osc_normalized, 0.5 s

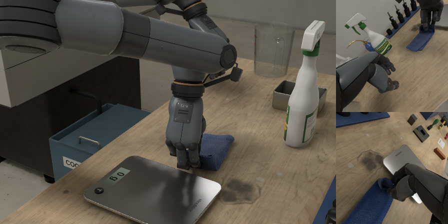R 556 -305 29, 19 29 -94, -49 -80 -35, 2, tips 17 39 122, 25 58 124, 6 57 124, -14 43 57. L 669 -33 106, -3 2 -100, -57 82 3, 30, tips 17 -23 124, 26 -70 125, 6 -70 125, -15 -70 121. Camera 323 -1056 536, 21 87 -45, 97 -24 -1

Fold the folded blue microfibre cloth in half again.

[-0.004, -0.012, -0.012, 0.000, -0.005, 0.016, 1.00, 0.000, 0.000, 0.000, 0.000, 0.000, 0.000, 0.000, 0.000, 0.000, 0.000, 0.000, 0.000, 0.000, 0.002, 0.000, 0.000, 0.000, 0.001, 0.38, 0.000, 0.000, 0.000, 0.000, 0.000, 0.000, 0.000, 0.000, 0.000, 0.000, 0.000, 0.000]
